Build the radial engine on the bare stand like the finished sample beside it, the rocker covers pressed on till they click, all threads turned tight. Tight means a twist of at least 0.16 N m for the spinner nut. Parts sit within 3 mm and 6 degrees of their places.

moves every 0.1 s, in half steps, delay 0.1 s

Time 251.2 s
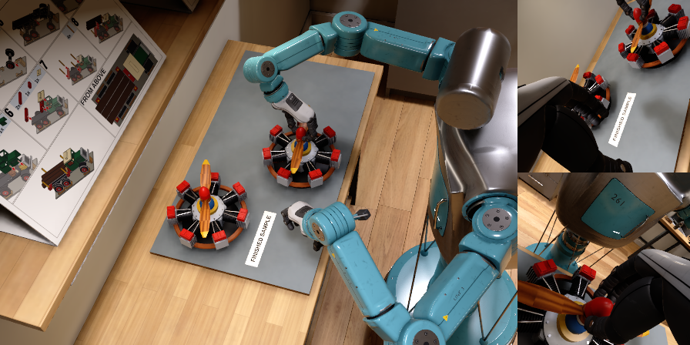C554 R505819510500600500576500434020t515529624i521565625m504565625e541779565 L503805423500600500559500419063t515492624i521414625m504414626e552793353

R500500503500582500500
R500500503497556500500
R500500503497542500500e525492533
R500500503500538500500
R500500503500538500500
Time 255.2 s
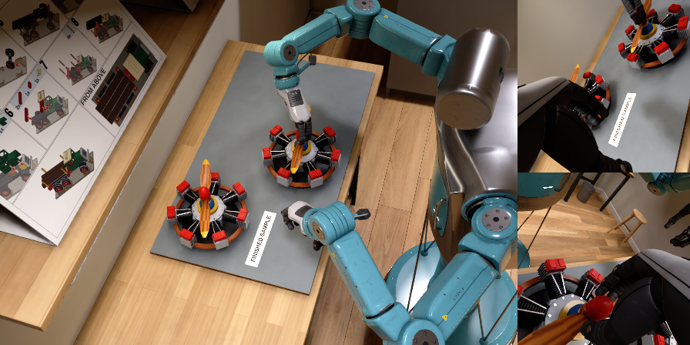C554 R505819510500600499545499411034t515522624i521572625m504572625e544781570 L503805423500600499559499419063t515492624i521414625m504414626e552794353

R500500497502406501500t500504500i500495500m501495500e455484415
R500500497502428501500i500495500
R500498500503458502500t500503500i500495500m500495500
Rt500503501i500494500m500495500
Ri500500499m500495500
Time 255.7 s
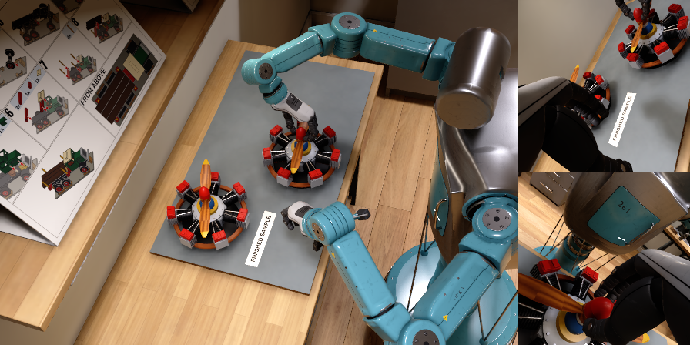C554 R505819510500600499589500455025t515526624i521566626m504566625e538779557 L503805423500600499559499419063t515492624i521414625m504414626e552793353

Rt500504501i500501500m500501500
Rt500503500
R499502502500516500500t500505498i500495499m500497498
R499502502500542500500t500509497i500491498m500493498
R499500502500574500500t501512496i499489497m500492498
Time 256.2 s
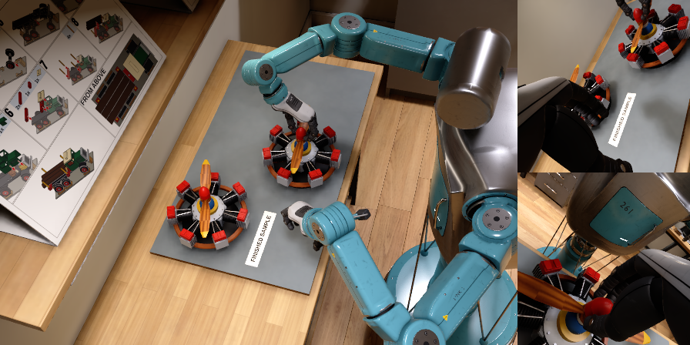C554 R505819510500600500587500452022t515529625i521566626m504567626e538779558 L503805423500600499559500419063t515492624i521414625m504414626e552793353

R500500503500600500500e546500586
R500500503500614500500
R500500503500618500500e570488591
R500500503499618502500
R497500500500472500500t506510497m500492497
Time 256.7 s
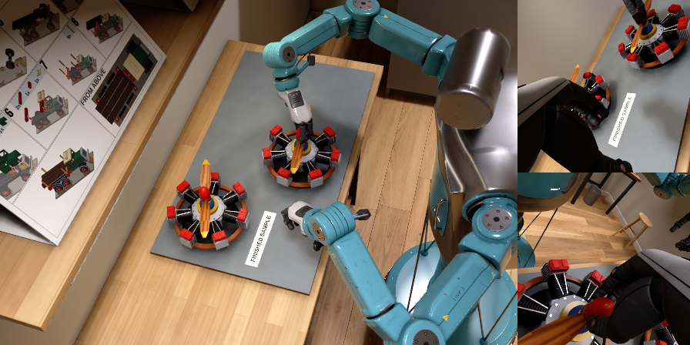C554 R505819510500600501511501401020t511531624i522565625m504566626e554777581 L503805423500600500559500419063t515492624i521414625m504414626e552794353

hold
R498502499
Rt501511497i500489497m501496498
hold
Rt500507498i500492498m501498499
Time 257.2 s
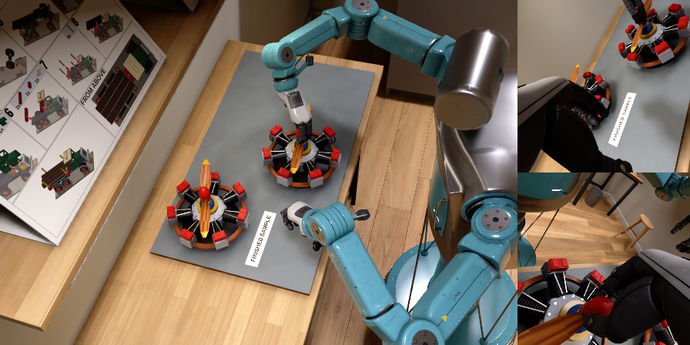C554 R505819510500600501533501406019t517530624i521566626m503563625e548779575 L503805423500600499559499419063t515492624i521414625m504414626e552794353

R503498502498498499500t500502500i500498500m500499500
Rt500499500i499501500m499500500
R503498502498500499500t500499500i500502500m500501500
Rt501498500i500502500m500502500
Rt501497500i500502500
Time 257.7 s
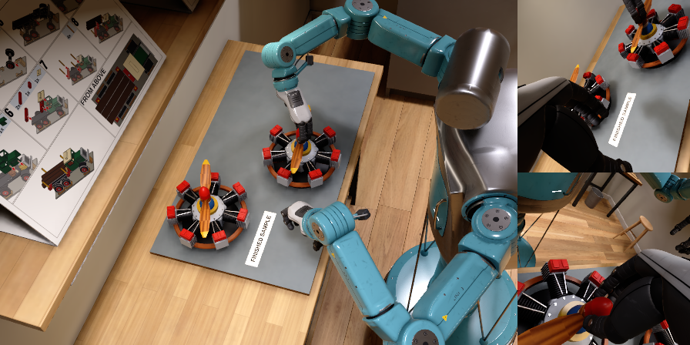C554 R505819510500600500533500406023t517529624i521568626m503565626e548779575 L503805423500600499559499419063t515492624i521414625m504414626e552794353

R500500500500496500500t500494500i500504500m500507499
R500500500500486500500t499495500m501507499
R500500500500478500500t498504501i500493500m501500500
R500500500500474500500t498505500i500493499m501501500
R498500499500476500500i500493499m500501500
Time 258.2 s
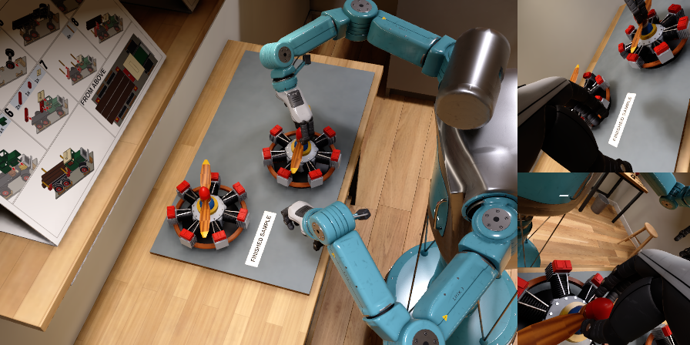C554 R505819510500600500541500409032t517524624i521570626m504572625e547780573 L503805423500600499559499419063t515492624i521414625m504414626e552794353

R498500499500486500500t499506500i500498500
R500500500t500504500i500499500
Rt500503499i500496499m500499500
Rt501508497i500492497m500496499
Rt501510496i500491497
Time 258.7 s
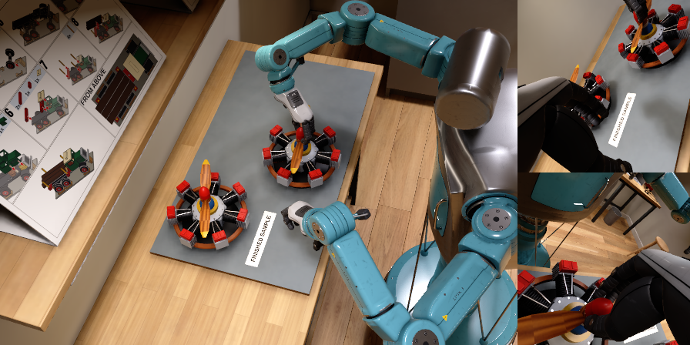C554 R505819510500600500551500414024t515530625i521566626m504572625e545780571 L503805423500600499559499419063t515492624i521414625m504414626e552794353

Rt501510497m500496499
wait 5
R500498497
hold
Rt501510497i499492498
Rt501513496i499490497m500499500
Rt502516496i499488497m500498500
R501498498500502500500t502520493i499486495m500496499
R501498498500510500500t502522492i499484495
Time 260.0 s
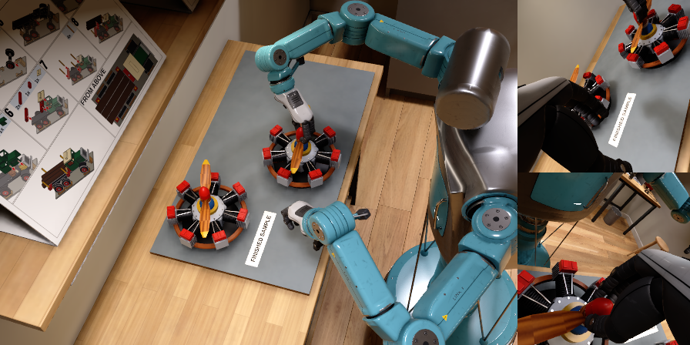C554 R505819510500600500550500414019t516531624i521563625m504567624e545780571 L503805423500600499559499419063t515492624i521414625m504414626e552794353

R500498500500520500500t503524491i499484494m500496498
R500498500499530502500e518494526
R500498497499538502500
R500498497500540500500
R498498499500536500500
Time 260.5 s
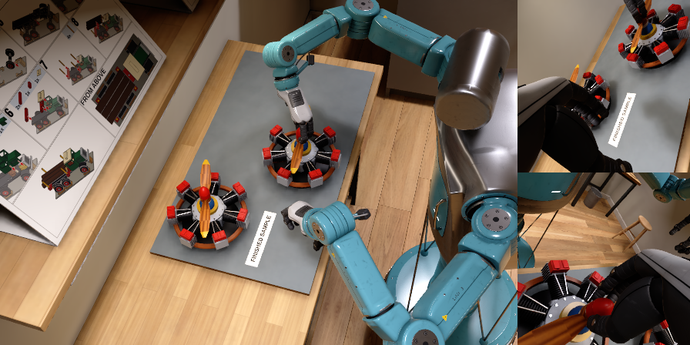C554 R505819510500600500529500404018t512532624i522563625m504567624e548780576 L503805423500600499559499419063t515492624i521414625m504414626e552794353

R498498499500528500500t508523492m501495499
R497498498500520500500
R497498498500516500500t511523492
R497498498499514502500
R497498498499514502500t512523491m500494498
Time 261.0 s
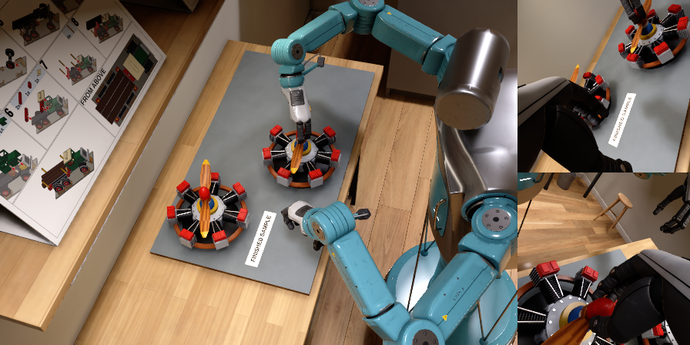C554 R506819510501600500510500400018t510532623i523562625m504567624e552779580 L503805423500600499559499419063t515492624i521414625m504414626e552794353

R497498498500514500500e510490507
R497498498500514500500t513523491
R497498498502512501500
R497498498500510503500
R497498498500508500500t514523491i497485494
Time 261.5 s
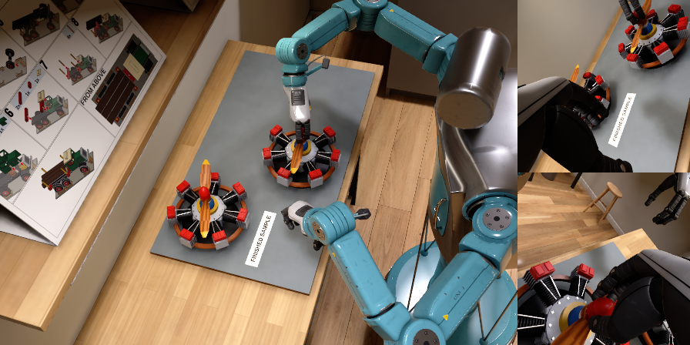C554 R506819510500600500499500400018t511532623i523562625m504567624e554778582 L503805423500600499559499419063t515492624i521414625m504414626e552794353

R496498499500510500500
R500500500500500500500
R500500500t514524491
hold
hold
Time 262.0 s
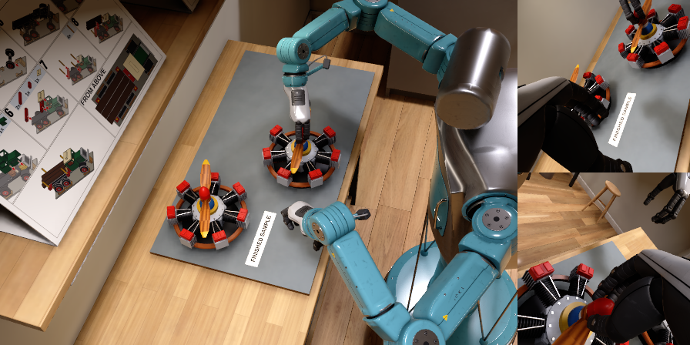C554 R506819510500600500499500400018t513532624i522562625m504567624e554778582 L503805423500600499559499419063t515492624i521414625m504414626e552794353

hold
R498498499t510518494i498488496m500496499
Rt493501500i500497500m500499500
Rt487486504i501504501m500501500
R494496505t487486504i501505501m500502500
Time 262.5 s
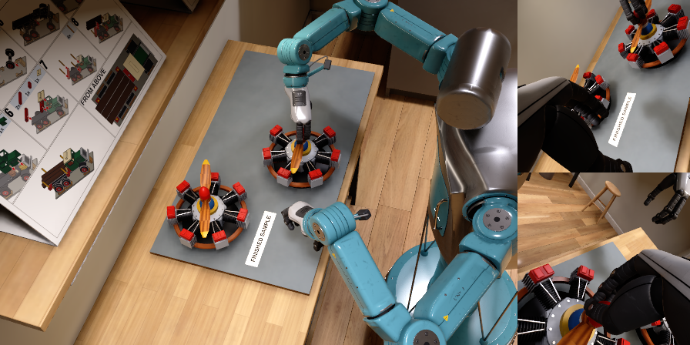C554 R507819509501600500499500400007t526542621i521560625m504567624e554778582 L503805423500600499559500419063t515492624i521414625m504414626e552793353

Rt490487503i501505500m500503500
R495496504t491493500i501504500m500503500
R497490500t496492500i500506500m500505500
R500480500t497494500i499504500m500503500
R503462502t500491500i499508500m500508500
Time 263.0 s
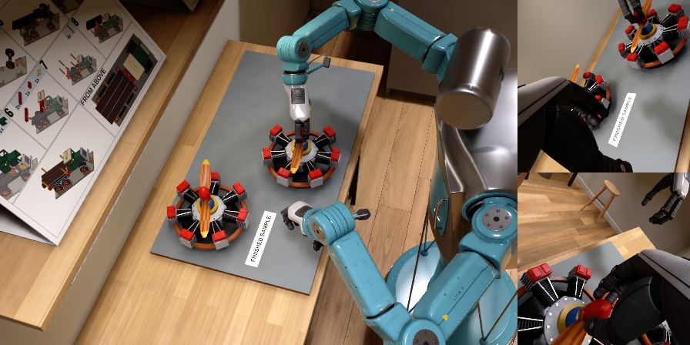C554 R506817510500600500498500400029t514526624i522568625m503572624e554778582 L503805423500600499559499419063t515492624i521414625m504414626e552794353

R511446508t501488500i499512500m500512501
R543444529t502485500i500516500m501517501
R578454552t501483501i500517501m501518501e567484554
R599462568t501485500i500514500m500514500
R604468568m500507500
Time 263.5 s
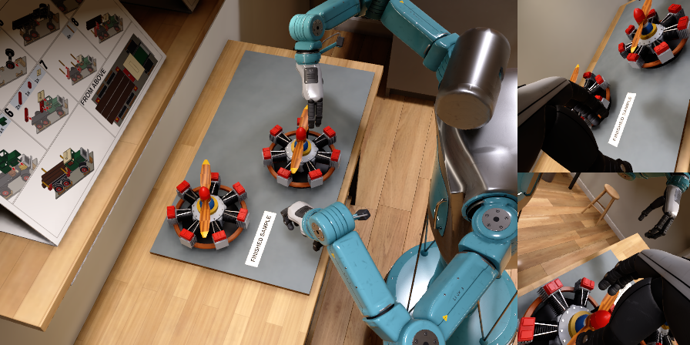C554 R520804519500600500498500400073t515504625i522590626m504595626e566773591 L503805423500600500559500419063t515492624i521414625m504414626e552793353

R604474568m500501500
R600478566t500498500m500498500
R586482555
R564488542501498498500
R533494522m500499500
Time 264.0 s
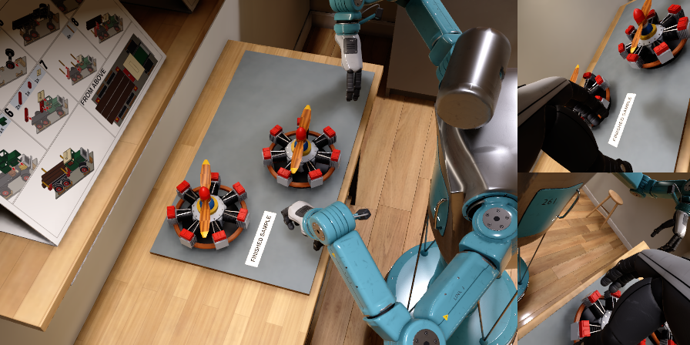C554 R541798534499600500498500400080t515499624i521594625m504595625e586777601 L503805423500600500559500419063t515492624i521414625m504414626e552794353

R511498508
hold
hold
hold
hold
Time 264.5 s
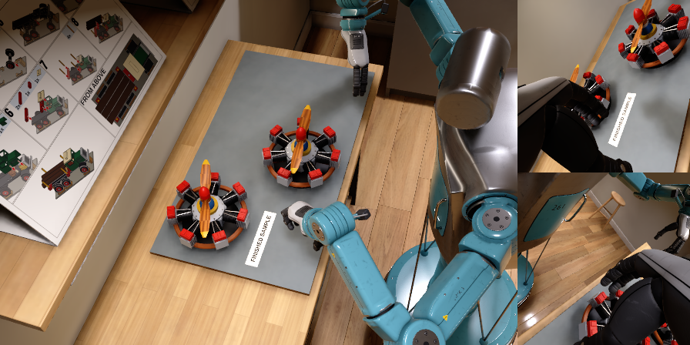C554 R544798536500600500499500400080t515499624i521594625m504594625e590778602 L503805423500600499559499419063t515492624i521414625m504414626e552793353

hold
hold
hold
hold
hold
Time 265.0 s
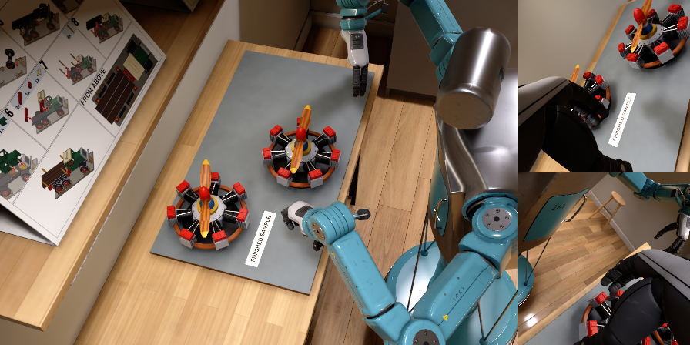C554 R544798536500600500499500400080t515499624i521594625m504594625e590778602 L503805423500600499559499419063t515492624i521414625m504414626e552793353

done
